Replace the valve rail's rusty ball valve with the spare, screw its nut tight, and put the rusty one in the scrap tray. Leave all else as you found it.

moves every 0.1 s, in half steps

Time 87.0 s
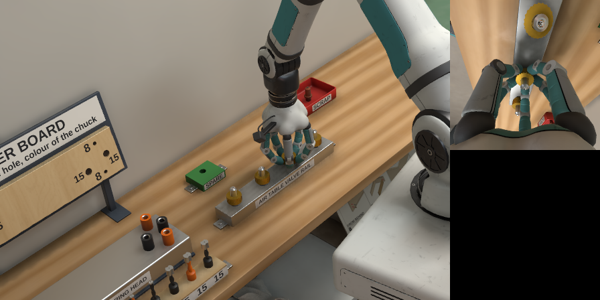C536 R504752582501600500510500600026t500479647i519494646m512516647r488517646l480494646e534607529

R501498499501606501500
R501498499499606501500
R501498499499606501500
R501498499500604500500
R501498499500596500500
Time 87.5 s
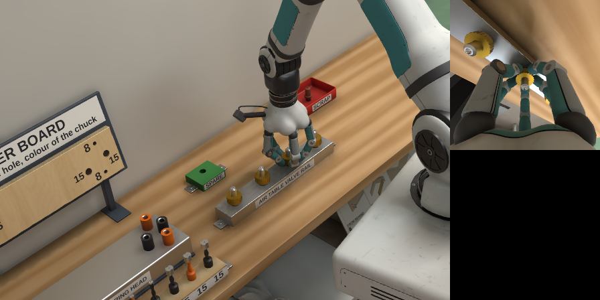C536 R504752582500600500589500546026t500479647i519494646m512516647r488517646l480494646e534607529

R501498499500584500500
R501498499500574500500m481480483l525504484
R501498499500566500500
R501496499503560500500
R501496499503556500500
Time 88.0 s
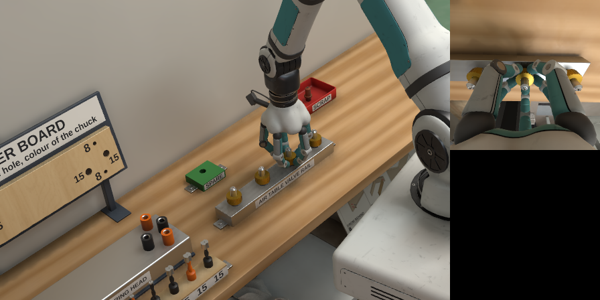C536 R504752582500600500598500479025t500479647i519493646m513515647r489518646l480495646e535607529

R501498499500554500500i479509486m480482483r513479485l526503485
R501496499500550500500
R501496499500546500500i479511486m478483484r510478486l526500485
R501496499500542500500
R501496499500536500500i480514486m476485484r509476486l527497485
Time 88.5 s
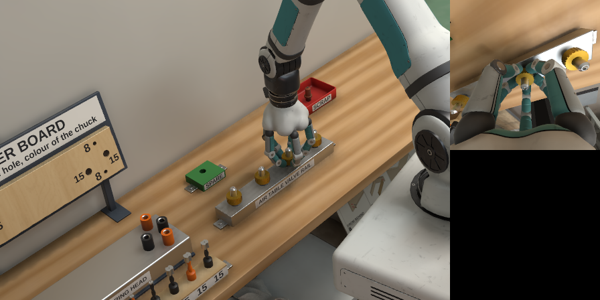C536 R504752582500600500579500439025t500480646i518491645m515514646r491518646l479497646e534607529

R501496499500528500500
R501496499500516500500i481516486m474486484r507476486l528495485
hold
Ri481517486r506475486l528493485
Rm473487484
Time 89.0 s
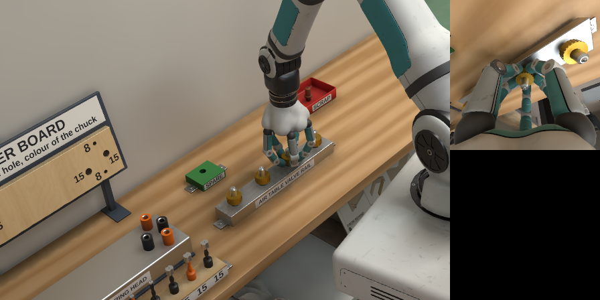C536 R504752582500600500572500430025t500479646i518491645m515514646r491518646l479497646e534607529

Ri482518486m473487483r506475485l528492484
hold
Ri482518486m473487483r506474485l529492484
R500494497
Ri482519485r505474485l529492484
